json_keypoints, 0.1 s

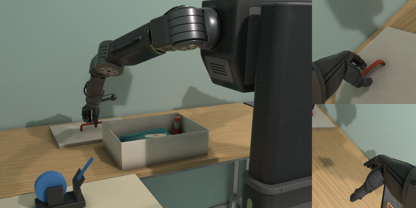R 490 -271 241, 0 0 -100, 99 17 0, 81, tips 12 -11 103, 17 85 105, 3 89 105, -11 91 102, -23 88 86. L 686 325 43, 0 0 -100, -100 -4 0, 35, tips 13 -16 104, 18 -63 105, 4 -64 105, -10 -63 102, -23 -65 92. Base. Camera -706 629 492, 89 -38 -25, -40 -92 0
{"right": {"points": [490.1, -270.9, 361.1, 440.6, -279.0, 241.1, 539.8, -262.2, 241.2], "thumb": [12.4, -10.7, 103.1], "index": [17.4, 85.4, 105.4], "middle": [2.9, 89.5, 105.5], "ring": [-10.7, 90.5, 102.4], "little": [-23.3, 88.0, 85.6]}, "left": {"points": [686.0, 325.4, 162.8, 658.8, 324.3, 42.8, 713.5, 326.7, 42.9], "thumb": [12.7, -16.3, 104.4], "index": [17.8, -63.2, 105.4], "middle": [3.6, -64.2, 105.1], "ring": [-10.5, -63.1, 102.2], "little": [-23.4, -65.3, 91.8]}, "base": [0.0, 0.0, 0.000]}

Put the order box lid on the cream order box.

{"right": {"points": [489.9, -270.9, 361.2, 440.5, -278.9, 241.1, 539.7, -262.1, 241.3], "thumb": [13.2, -10.4, 103.1], "index": [17.6, 89.0, 103.7], "middle": [3.0, 89.7, 105.4], "ring": [-10.6, 90.5, 102.4], "little": [-23.2, 88.2, 85.7]}, "left": {"points": [686.1, 325.4, 162.9, 660.9, 324.4, 42.9, 711.8, 326.7, 43.0], "thumb": [12.7, -19.4, 104.3], "index": [17.8, -61.0, 105.0], "middle": [3.1, -63.0, 105.0], "ring": [-10.5, -60.0, 102.2], "little": [-23.4, -62.2, 91.8]}, "base": [-0.1, 0.0, 0.000]}
